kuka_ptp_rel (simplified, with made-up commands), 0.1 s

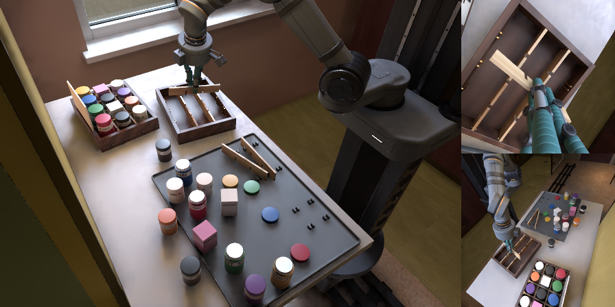R joints 1 58 40 88 -25 51 -48, 422 -422 92, -4 -21 -98, -28 -94 21, 11. Torso joints 717. Camera 853 464 779, -38 -58 -72, -84 53 2

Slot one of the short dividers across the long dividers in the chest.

PTP_REL {A1 1.16, A2 -0.99, A3 0.99, A4 -1.12, A5 0.21, A6 -0.43, A7 -2.12}
GRIP(0.0)
